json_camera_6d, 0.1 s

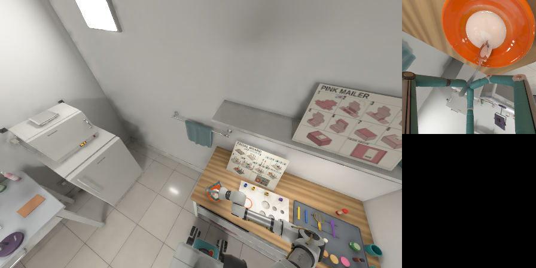R 43 434 1064, -69 8 72, -52 64 -57, 7, tips 0 -12 166, 5 6 166, -6 7 166. Base. Camera 1163, 0 -67 -74
{"arm": {"position": [0.043, 0.434, 1.064], "rotation": [0.503, 0.764, 0.404, -0.515, 0.640, -0.570], "gripper": 0.007, "thumb": [0.000, -0.012, 0.166], "index": [0.005, 0.006, 0.166], "middle": [-0.006, 0.007, 0.166]}, "base": [0.000, 0.000, 0.000]}

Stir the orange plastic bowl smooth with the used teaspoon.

{"arm": {"position": [0.071, 0.432, 1.064], "rotation": [0.501, 0.764, 0.407, -0.514, 0.641, -0.570], "gripper": 0.000, "thumb": [0.000, -0.007, 0.164], "index": [0.003, 0.002, 0.163], "middle": [-0.004, 0.002, 0.163]}, "base": [0.000, 0.000, 0.000]}
